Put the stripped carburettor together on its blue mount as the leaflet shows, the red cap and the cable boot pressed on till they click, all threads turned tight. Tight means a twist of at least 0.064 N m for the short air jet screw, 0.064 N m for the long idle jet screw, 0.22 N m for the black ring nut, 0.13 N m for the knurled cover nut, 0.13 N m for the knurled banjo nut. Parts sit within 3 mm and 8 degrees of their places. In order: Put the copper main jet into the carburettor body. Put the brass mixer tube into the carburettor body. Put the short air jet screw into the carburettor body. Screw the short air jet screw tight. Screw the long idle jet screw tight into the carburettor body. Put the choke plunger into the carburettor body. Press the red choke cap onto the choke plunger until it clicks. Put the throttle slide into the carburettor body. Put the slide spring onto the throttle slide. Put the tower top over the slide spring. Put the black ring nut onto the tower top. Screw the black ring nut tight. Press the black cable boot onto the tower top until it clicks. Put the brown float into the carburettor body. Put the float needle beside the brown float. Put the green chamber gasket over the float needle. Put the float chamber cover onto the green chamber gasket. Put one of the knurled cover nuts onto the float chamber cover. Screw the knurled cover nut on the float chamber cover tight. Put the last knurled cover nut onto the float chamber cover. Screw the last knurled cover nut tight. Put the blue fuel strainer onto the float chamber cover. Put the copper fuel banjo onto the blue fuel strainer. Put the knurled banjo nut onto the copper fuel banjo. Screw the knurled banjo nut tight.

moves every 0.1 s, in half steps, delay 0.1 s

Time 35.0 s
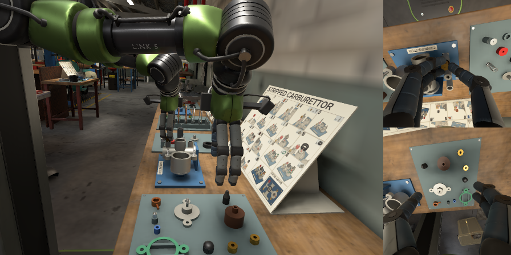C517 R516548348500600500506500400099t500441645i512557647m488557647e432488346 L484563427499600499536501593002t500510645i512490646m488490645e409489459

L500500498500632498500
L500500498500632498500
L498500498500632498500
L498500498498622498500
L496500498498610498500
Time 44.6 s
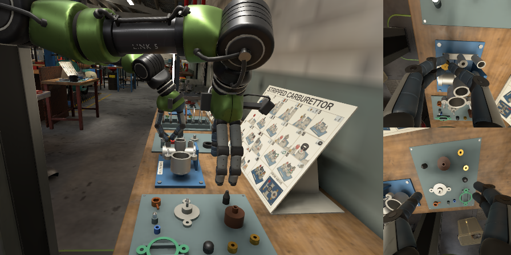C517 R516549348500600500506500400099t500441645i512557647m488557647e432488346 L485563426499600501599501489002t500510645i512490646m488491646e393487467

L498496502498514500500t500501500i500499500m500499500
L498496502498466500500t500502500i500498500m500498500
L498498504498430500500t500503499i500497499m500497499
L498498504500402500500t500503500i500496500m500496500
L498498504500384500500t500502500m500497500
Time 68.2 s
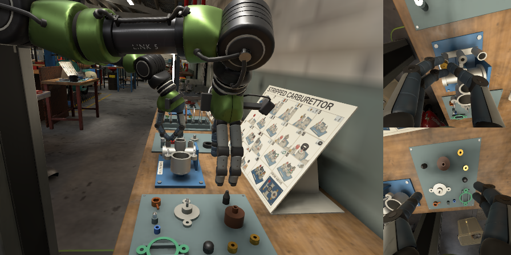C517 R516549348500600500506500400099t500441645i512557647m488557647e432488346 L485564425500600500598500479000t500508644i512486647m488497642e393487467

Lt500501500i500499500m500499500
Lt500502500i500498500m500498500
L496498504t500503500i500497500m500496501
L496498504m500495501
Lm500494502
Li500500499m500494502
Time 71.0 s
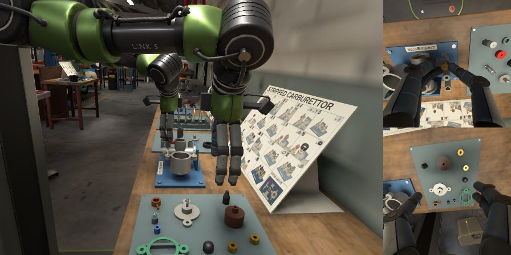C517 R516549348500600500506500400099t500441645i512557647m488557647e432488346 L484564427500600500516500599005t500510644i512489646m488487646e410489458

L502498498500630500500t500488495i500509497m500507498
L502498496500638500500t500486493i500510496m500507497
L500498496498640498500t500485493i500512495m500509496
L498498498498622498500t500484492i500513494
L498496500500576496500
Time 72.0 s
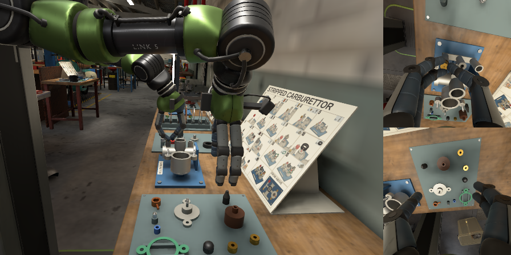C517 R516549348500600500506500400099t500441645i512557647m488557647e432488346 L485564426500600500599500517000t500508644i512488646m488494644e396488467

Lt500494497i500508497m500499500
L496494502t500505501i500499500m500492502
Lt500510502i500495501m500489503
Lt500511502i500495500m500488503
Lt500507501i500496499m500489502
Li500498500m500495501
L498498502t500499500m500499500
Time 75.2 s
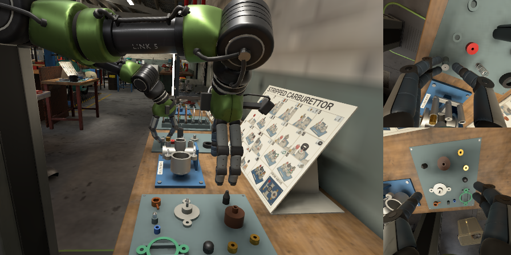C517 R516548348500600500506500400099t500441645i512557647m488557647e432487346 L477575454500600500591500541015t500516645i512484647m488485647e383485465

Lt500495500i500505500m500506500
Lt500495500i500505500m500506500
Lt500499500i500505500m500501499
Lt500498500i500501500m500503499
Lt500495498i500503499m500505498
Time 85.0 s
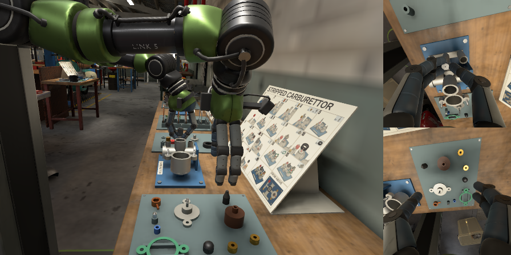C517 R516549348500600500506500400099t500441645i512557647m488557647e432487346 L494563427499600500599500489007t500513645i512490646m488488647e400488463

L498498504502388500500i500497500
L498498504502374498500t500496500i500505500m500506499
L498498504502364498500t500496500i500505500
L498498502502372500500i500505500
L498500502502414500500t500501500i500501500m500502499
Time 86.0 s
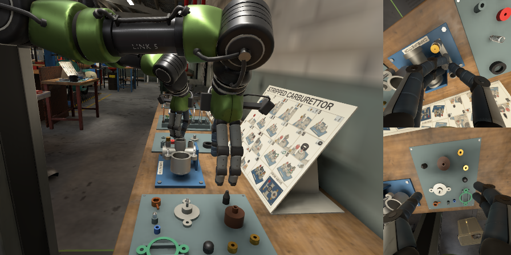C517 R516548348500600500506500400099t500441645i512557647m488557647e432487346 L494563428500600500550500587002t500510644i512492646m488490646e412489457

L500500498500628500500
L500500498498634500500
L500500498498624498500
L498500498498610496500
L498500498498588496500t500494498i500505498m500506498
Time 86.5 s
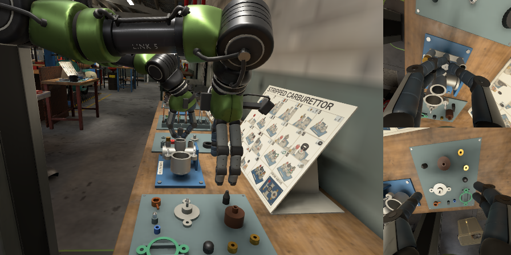C517 R516549348500600500506500400099t500441645i512557647m488557647e432487346 L494563427498600500599502510002t500511644i512492646m488490646e401489463

L498498498498554498500t500499500i500501500m500501500
L498496500498510498500t500501500i500499500m500499500
L498498502500462500500t500502500i500498500m500498500
L498498502500426500500t500503499i500497499m500497499
L498498502500400500500i500497500
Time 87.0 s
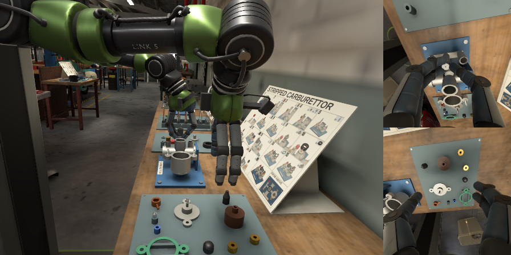C517 R516549348500600500506500400099t500441645i512557647m488557647e432488346 L494563427499600500600501494007t500513645i512491646m488488647e400489463

L498498502500382498500t500502500i500497500m500498500
L498498504500368498500t500498501m500503500
L500498504502362498500
L500498504502388500500t500497501m500504501
L500500502502434500500t500496500m500499500
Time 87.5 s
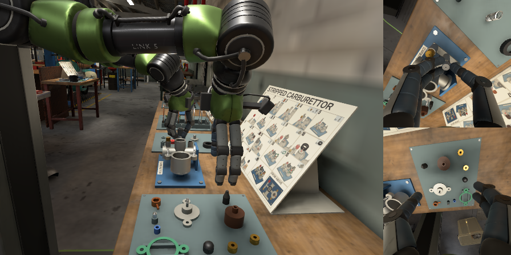C517 R516548348500600500506500400099t500441645i512557647m488557647e432487346 L494563428501600499562500578009t500513645i512487646m488488647e411489457

Lt500495500
Lt500497500i500499500
L496502500500526502500t500497498i500503499m500506498
L498502498500572502500t500492496i500507498m500511497
L498502498500612502500t500488494i500510496m500512496
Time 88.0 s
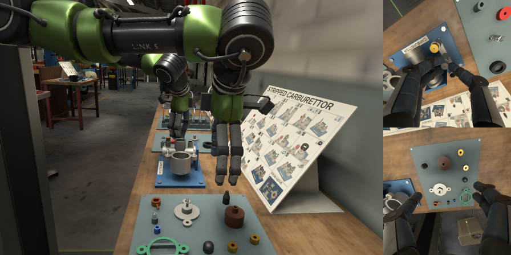C517 R516549348500600500506500400099t500441645i512557647m488557647e432488346 L494563428500600500555500584006t500511645i512487646m488488646e411489458

L498500498500632500500i500509497m500509497
L498500498500630498500
L498500498498618498500i500506498
L498498498498606498500t500490495i500505498m500507497
L498496498498576496500t500495498i500502499m500503499
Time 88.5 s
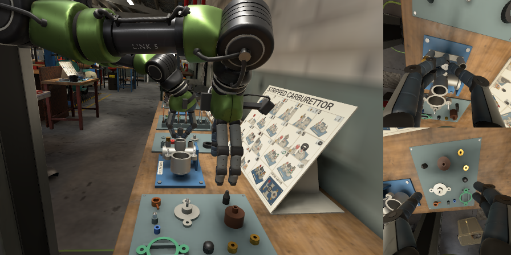C517 R516549348500600500506500400099t500441645i512557647m488557647e432488346 L494563427498600500600502504002t500510645i512490645m488491646e401489463

L498496500498540496500t500501500i500499500m500499500
L498494502498490498500t500502500i500498500m500498500
L498496502500446500500t500503500i500497500m500497500
L498496504500416500500m500497500
L498498504500392500500t500501500
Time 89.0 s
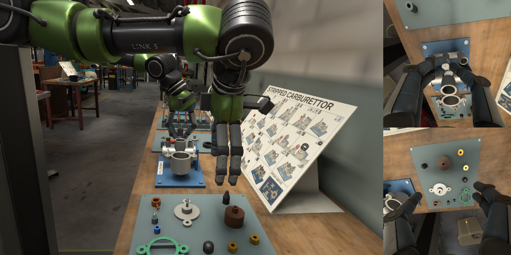C517 R516548348500600500506500400099t500441645i512557647m488557647e432487346 L494563427499600500600501500009t500514645i512487646m488488646e401489463

L498500504500376498500i500501501m500503500
L498500504502366498500i500503501m500504500
L498500502502368498500m500504500
L500500502502404500500i500505500m500499500
Li500505500
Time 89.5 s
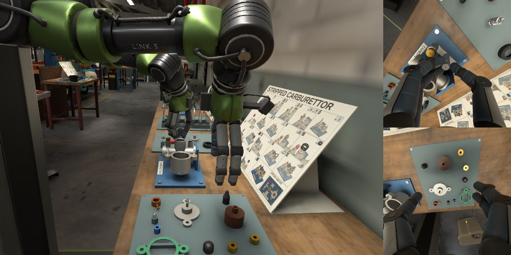C517 R516549348500600500506500400099t500441645i512557647m488557647e432487346 L493563427501600499557500582009t500514645i512489647m488488647e412489457

Lt500497499i500503499m500504499
Lt500492497i500506497m500509497
Lt500488495i500509495m500512496
L498500500500504500500
L500500500500544500500i500509496m500511496
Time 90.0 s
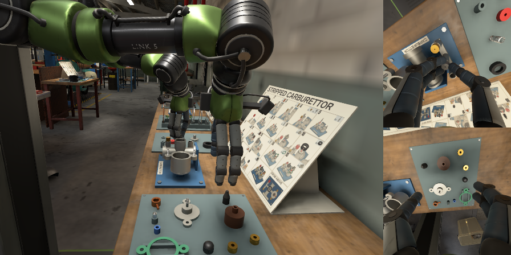C517 R516549348500600500506500400099t500441645i512557647m488557647e432488346 L493563428500600500547500589003t500510644i512491646m488489647e413489456

L500500498500590502500i500508497
L500500498500624502500t500495498i500505498m500507497
L500500498498634500500t500494498m500508497
L500500498498626498500t500492497i500506498
L498500498498612498500t500491496i500507497m500509496
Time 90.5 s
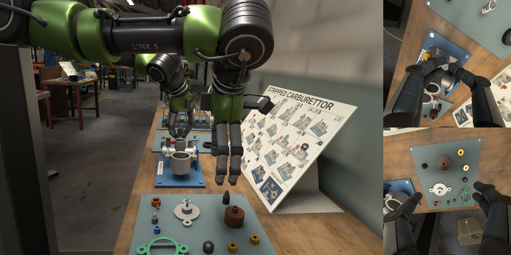C517 R516548348500600500506500400099t500441645i512557647m488557647e432487346 L494563427498600500595502531003t500511644i512492646m488490646e403489462

L498498496498594496500t500493497i500505498m500507497
L498496498498560498500t500498499i500501499m500502499
L498496500498520498500t500501500i500499500m500499500
L498496500500470500500t500503500i500498500m500498500
L498496502500432500500t500503500i500497500m500497500
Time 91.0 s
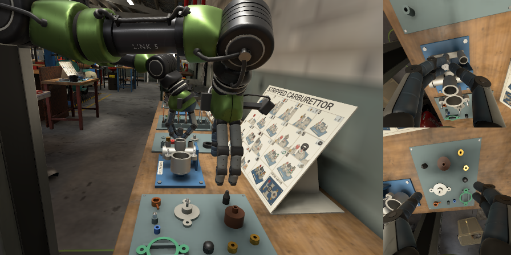C517 R516549348500600500506500400099t500441645i512557647m488557647e432488346 L494563427500600500598500482006t500512644i512490646m488488647e399488463

L498498502500404500500m500498500
L498498504500384498500
L498498504500370498500t500498501i500503501m500505500
L500498504502364498500
L498498504502380500500t500497501i500504500m500505500
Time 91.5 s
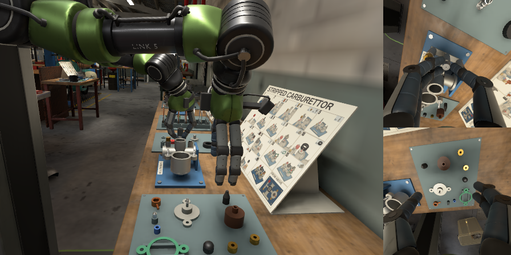C517 R516549348500600500506500400099t500441645i512557647m488557647e432487346 L493563427500600499580501560008t500514645i512489647m488488647e408489459

L498500502502424500500t500496501i500506500m500500499
Lt500495500
L498502502t500497498i500504498m500506498
L500504500500516502500t500493496i500507496m500511497
L500504500500562502500t500489494i500510494m500514495
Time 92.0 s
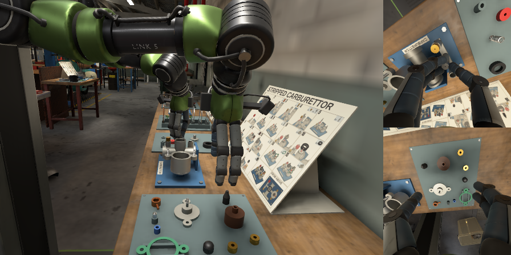C517 R516548348500600500506500400099t500441645i512557647m488557647e432487346 L493563428501600500547500588004t500511646i512491647m488488647e413489457

L502502498500606502500
L500502498500632500500t500489495i500510496m500511496
L500500498500634498500m500510496
L500500498498622498500
L500500498498608498500
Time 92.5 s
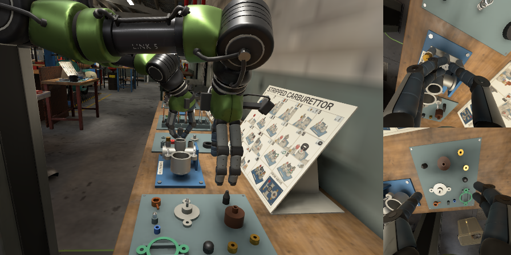C517 R516548348500600500506500400099t500441645i512557647m488557647e432487346 L494563427499600500597501524002t500511645i512493646m488491646e402489462

L500498498498582496500t500494497i500504498m500505498
L500496498498548496500t500500501i500499500m500501500
L498496500500500498500t500502500i500498500m500499500
L498496502500452500500t500503500i500498500m500498500
L498498502500420500500t500504499i500497499m500497499
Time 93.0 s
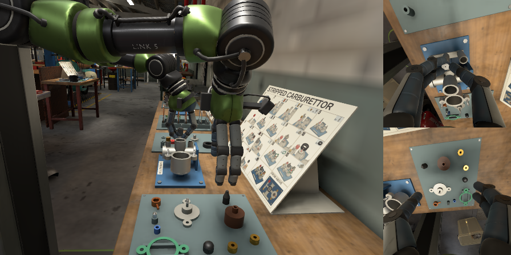C517 R516548348500600500506500400099t500441645i512557647m488557647e432488346 L494563427500600500599500485006t500513645i512491646m488489647e400488463

L498498502500396500500i500497500m500497500
L500498504500378498500t500500501i500501501m500502500
L498498504502366498500t500497501i500503501m500504500
L498498504502364498500i500505500m500505500
L498498502502396500500t500495500i500506500m500501500
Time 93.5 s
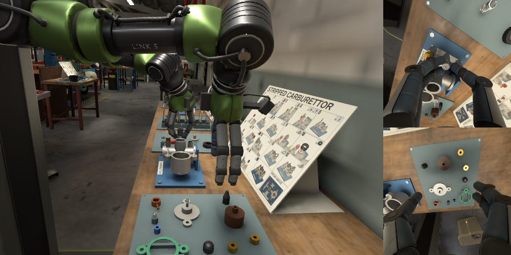C517 R516548348500600500506500400099t500441645i512557647m488557647e432487346 L493563427500600499574501567008t500514646i512490647m488488647e409489459

L500500502502444500500t500495500i500501500
L500502502502480502500t500499499i500502499m500504498
L500502500500498502500t500495497i500506497m500509497
L500502500500534502500t500491495i500510495m500512495
L502502498500582500500t500488495i500511495m500513495
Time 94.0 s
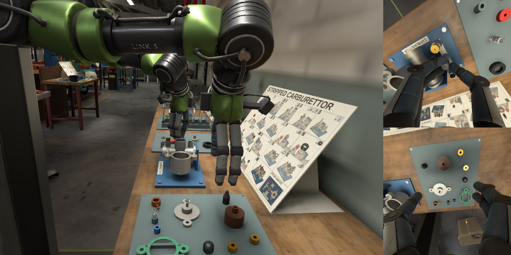C517 R516548348500600500506500400099t500441645i512557647m488557647e432487346 L493563428500600500548500588004t500511645i512492647m488489647e412489457

L502500498500620500500t500489495
L500500498498634500500
L500500498498628498500
L500500496498614498500
L500500496500600496500
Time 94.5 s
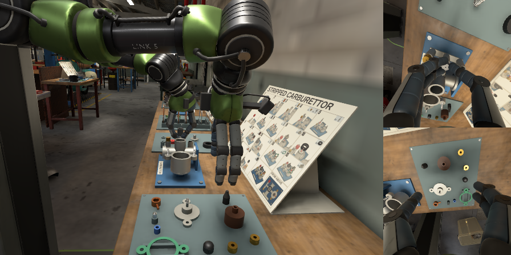C517 R516548348500600500506500400099t500441645i512557647m488557647e432487346 L494563427499600500599501517002t500511645i512494646m488490647e401489463

L500498498498568496500
L500498498498534498500
hold
Lt500490496i500507497m500510496
Lt500489495i500508496m500511495
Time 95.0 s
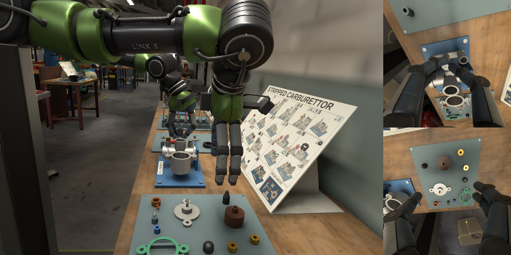C517 R516548348500600500506500400099t500441645i512557647m488557647e432487346 L494563427500600500598500478002t500511644i512494646m488490647e399488463

Lt500491496i500507497m500509496
Lt500497499i500503499m500504499
L498496500500496500500t500501500i500499500m500499500
L498496500500468500500t500502500i500498500m500498500
L498496500500434500500t500503500i500497500m500497500
L498498502500408500500t500503500i500496500m500497500
L498498502500388500500t500503500
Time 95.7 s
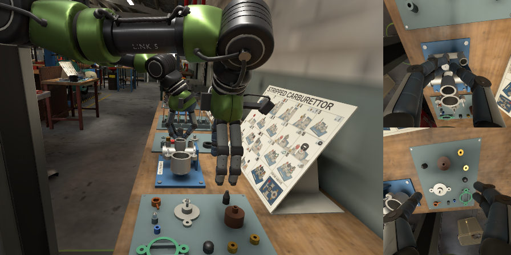C517 R516549348500600500506500400099t500441645i512557647m488557647e432487346 L494563427499600500600501503007t500514645i512492646m488486647e401489463

L498498502502372500500t500497501i500503501m500506500
L498498504502362498500t500497501i500499501
L498498504504370498500t500496500i500499500m500507499
L498498504504414500500t500499499i500502499m500503499
L498500502502458500500t500495497i500508497m500506497
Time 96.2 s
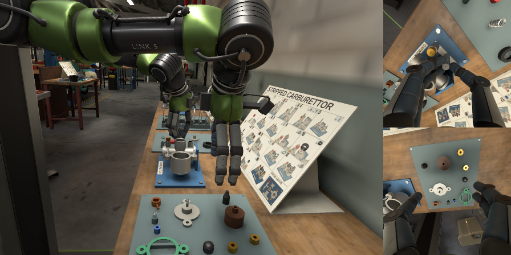C517 R516549348500600500506500400099t500441645i512557647m488557647e432488346 L493563427500600499555501583006t500513646i512490647m488489648e412489457

Lt500490496i500511496m500509496
L500500502502508500500t500488495i500512495m500510495
L500500502502552500500t500489495
L500500500500598500500
L500500498500626500500t500494498i500508497m500506498
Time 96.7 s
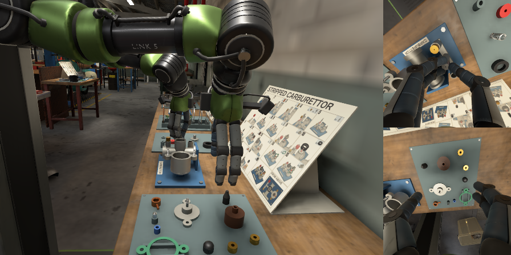C517 R516549348500600500506500400099t500441645i512557647m488557647e432488346 L494563427500600500562500578002t500511644i512492646m488491646e409489459

L500500498500632500500t500493497
L500498498500622498500t500491496i500509496m500507497
L500500498498610498500t500489496i500510496m500508497
L500498498498588496500t500493498i500506498m500505498
L500496500498554498500t500499500i500501500m500501500
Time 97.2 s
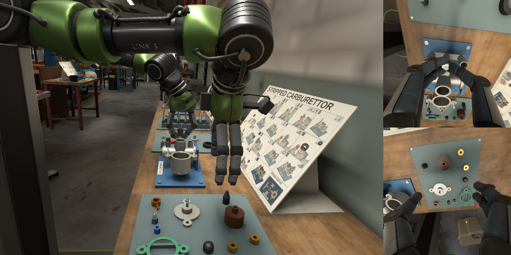C517 R516548348500600500506500400099t500441645i512557647m488557647e432487346 L494563427499600500600501494002t500511645i512492646m488491646e400488463

L500496500500510498500t500502500i500499500m500499500
L498496502500462500500t500503500i500498500m500498500
L498496502500426500500t500504499i500497499m500497499
L498498504500400500500t500503500
L500498504500380498500i500497500m500498500
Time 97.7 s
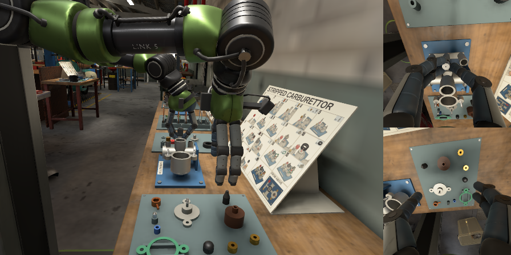C517 R516549348500600500506500400099t500441645i512557647m488557647e432487346 L494563427499600500600501508010t500515645i512489646m488488646e402489463

L498498504502368498500t500497501i500499500m500504500
L498498504502362498500
L498498504502386500500t500496500m500505500
L498500504502432500500t500495500m500499500
Lt500497500
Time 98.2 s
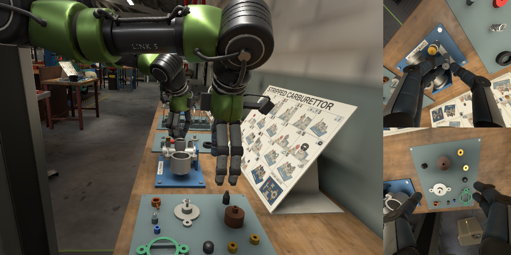C517 R516549348500600500506500400099t500441645i512557647m488557647e432487346 L494563427501600499552501586007t500513645i512488646m488489647e412489457

L496502502t500497498i500503499m500505498
L498502500502524502500t500494497i500506498m500509497
L498502500500572502500t500493496i500507497m500510496
L500500500500614500500t500492497
L500500498500632500500t500491496i500507498
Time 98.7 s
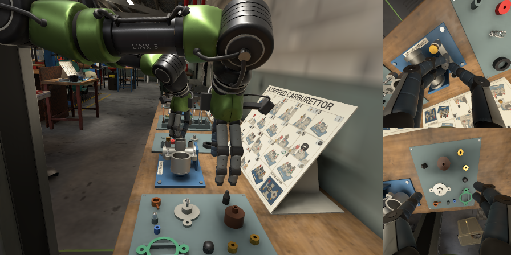C517 R516549348500600500506500400099t500441645i512557647m488557647e432488346 L494563427499600499568501573004t500511645i512489645m488491646e408489459

L498500498500630498500t500490496i500507498m500508497
L498500498498618498500t500489495
L498498498498606496500t500490496
L500496500498576496500t500496498i500502499m500503499
Lt500501500i500499500m500499500
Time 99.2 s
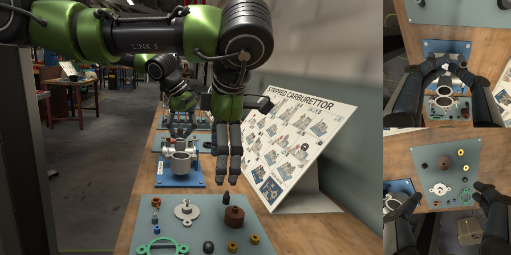C517 R516549348500600500506500400099t500441645i512557647m488557647e432488346 L494563427499600500599501489003t500511645i512490646m488491646e399488463

L498496502498488498500t500502500i500498500m500498500
L498496502500444500500t500503500i500497500m500497500
L498496504500414500500
L500498504500392500500
L500498504500376500500t500498501i500502501m500503501
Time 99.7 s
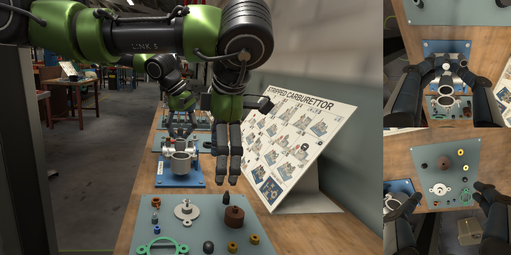C517 R516549348500600500506500400099t500441645i512557647m488557647e432487346 L494563427499600500599501516010t500514645i512487646m488488646e402489462

L498500504502366498500t500497501i500503501m500504500
L498500502502368498500t500496501i500504501m500499500
L498500502502404500500t500495500i500505500m500499499
Lt500500499i500506499
Lt500497498i500503499m500504499
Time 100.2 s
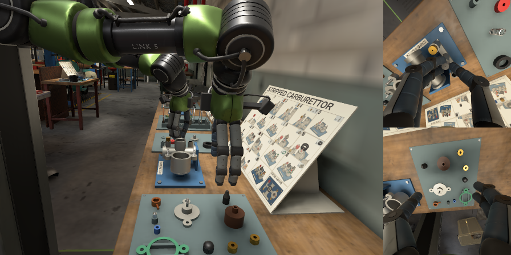C517 R516549348500600500506500400099t500441645i512557647m488557647e432487346 L494563428501600500549500587006t500511646i512490647m488487647e413489457

Lt500492496i500506497m500508497
L498500500500500500500t500487494i500509495m500511496
Lt500491496i500507496m500508497
Li500506498
L500498500500506500500t500492497i500505498m500508497
L500500498500544500500
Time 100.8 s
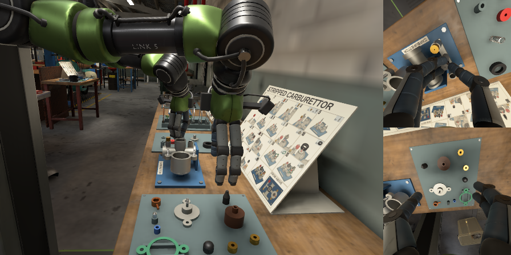C517 R516549348500600500506500400099t500441645i512557647m488557647e432488346 L493563428500600500547500589003t500510645i512492646m488488646e413489456

L500500498500590500500t500491497m500509497
L500500496500622500500t500490496i500507498m500509497
L500500496500634500500t500488495i500507497m500510496
L500500496498626498500t500487494i500507497
L498500496498614498500
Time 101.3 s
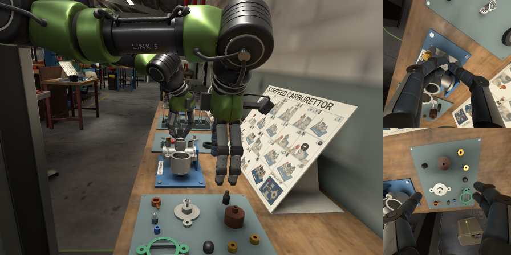C517 R516548348500600500506500400099t500441645i512557647m488557647e432487346 L494563427499600500595501531002t500510645i512492646m488489646e403489462

L498498496498596498500t500491496i500505498m500507497
L498496498498562498500t500498499i500501499m500502499
L498496498498520498500t500501500i500499500m500499500
L496496500500470498500t500503500i500498500m500498500
L496496502500432500500t500503500i500497500m500497500
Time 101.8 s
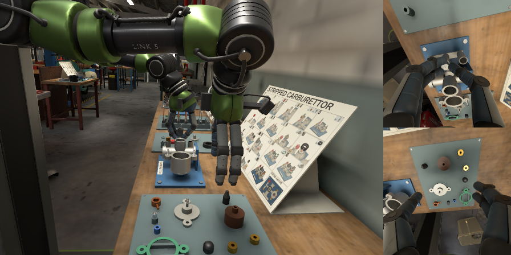C517 R516549348500600500506500400099t500441645i512557647m488557647e432488346 L494563427500600500598500482005t500512645i512491646m488487647e399488463

L496498502500404500500t500503500i500496500m500497500
L498498502500384500500t500502500m500499500
L500498504502370498500t500496500i500504500m500505500
L500498504502364498500i500504500m500505500
L498498504502380498500i500504500m500505500
